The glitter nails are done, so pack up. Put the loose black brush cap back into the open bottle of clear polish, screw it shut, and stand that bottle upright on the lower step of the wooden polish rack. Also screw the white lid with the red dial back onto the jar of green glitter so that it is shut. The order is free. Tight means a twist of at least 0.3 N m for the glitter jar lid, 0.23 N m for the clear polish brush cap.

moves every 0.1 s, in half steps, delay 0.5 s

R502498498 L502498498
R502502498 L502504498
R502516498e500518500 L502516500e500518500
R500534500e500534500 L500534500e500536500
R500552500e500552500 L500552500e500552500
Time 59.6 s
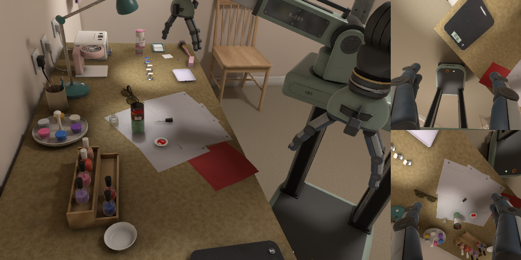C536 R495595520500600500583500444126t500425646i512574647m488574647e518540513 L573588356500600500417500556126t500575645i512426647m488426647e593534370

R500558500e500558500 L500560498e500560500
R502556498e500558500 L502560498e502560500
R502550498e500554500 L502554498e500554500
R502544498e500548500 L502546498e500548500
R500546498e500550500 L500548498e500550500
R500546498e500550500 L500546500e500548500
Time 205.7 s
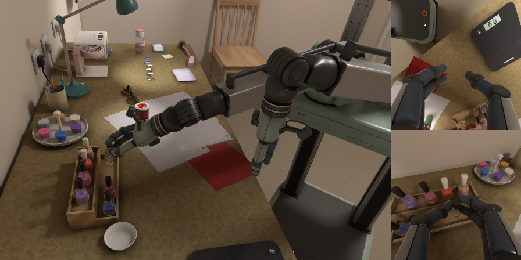C536 R453637413416555500500500600008t500488645i512513646m488512646e526601426 L548616383500600500455500411034t500526646i512475647m488475647e572560391

hold
hold
hold
Rt500513494i500488495m500488495
hold
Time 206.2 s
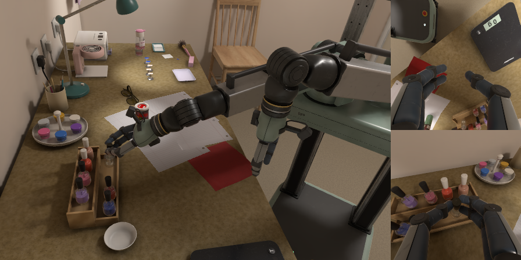C536 R453637413416555500500500600008t500488645i512513646m488512646e526601426 L548616383500600500455500411034t500526646i512475647m488475647e572560391

hold
hold
hold
hold
hold
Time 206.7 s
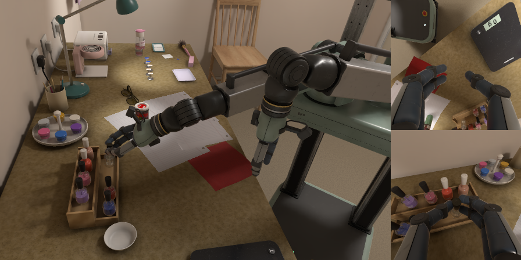C536 R453637413416555500500500600008t500488645i512513646m488512646e526601426 L548616383500600500455500411034t500526646i512475647m488475647e572560391

hold
hold
hold
hold
hold
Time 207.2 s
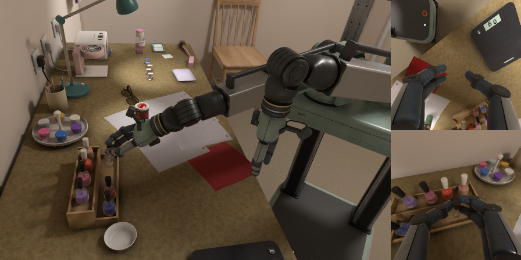C536 R453637413416555500500500600008t500488645i512513646m488512646e526601426 L548616383500600500455500411034t500526646i512475647m488475647e572560391

hold
hold
hold
hold
hold
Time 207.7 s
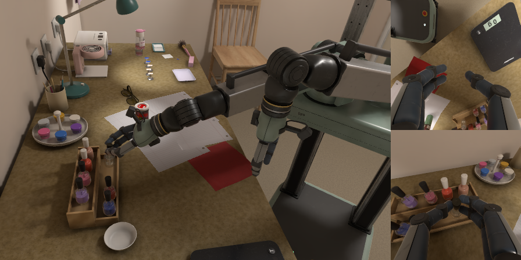C536 R453637413416555500500500600008t500488645i512513646m488512646e526601426 L548616383500600500455500411034t500526646i512475647m488475647e572560391

hold
hold
hold
hold
hold
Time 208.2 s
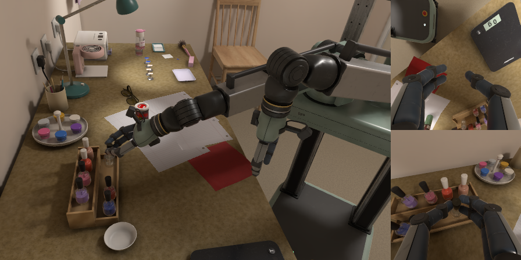C536 R453637413416555500500500600008t500488645i512513646m488512646e526601426 L548616383500600500455500411034t500526646i512475647m488475647e572560391

hold
hold
hold
hold
hold
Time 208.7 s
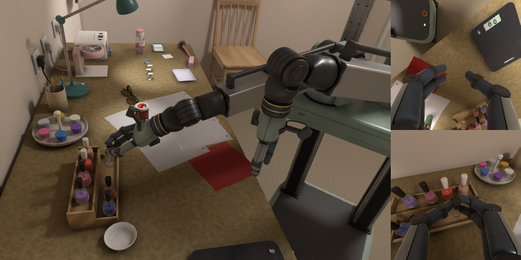C536 R453637413416555500500500600008t500488645i512513646m488512646e526601426 L548616383500600500455500411034t500526646i512475647m488475647e572560391

hold
hold
hold
hold
hold
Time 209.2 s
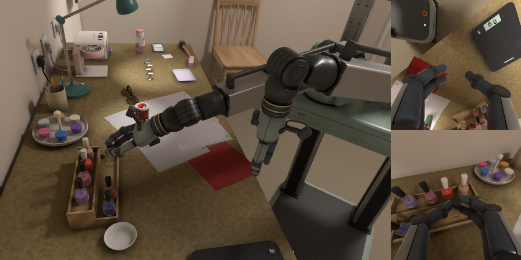C536 R453637413416555500500500600008t500488645i512513646m488512646e526601426 L548616383500600500455500411034t500526646i512475647m488475647e572560391

hold
hold
hold
hold
hold
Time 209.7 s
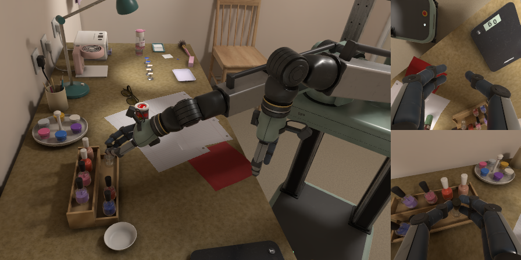C536 R453637413416555500500500600008t500488645i512513646m488512646e526601426 L548616383500600500455500411034t500526646i512475647m488475647e572560391

hold
hold
hold
hold
hold
